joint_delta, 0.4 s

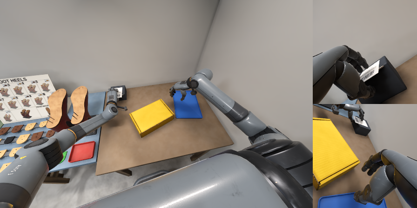R joints 5 53 -8 115 63 -68 -13, 532 -296 163, -1 0 -100, 78 63 -1, 52, tips 17 13 124, 27 81 125, 6 82 125, -16 81 121. L joints 49 30 -82 48 -57 -38 143, 758 109 76, 70 -5 -71, -71 6 -70, 45, tips 17 -16 124, 26 -77 125, 6 -78 125, -15 -78 121. Torso joints 714. Base. Head -17 52. Camera 122 -23 683, 59 -18 -78, -30 -95 0

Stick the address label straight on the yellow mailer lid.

R500500500500500500500501t500500500i500500500m500500500r500500500 L494512505523506494486486t500494500i499509500m500508500r500507500 B500500500 E501500
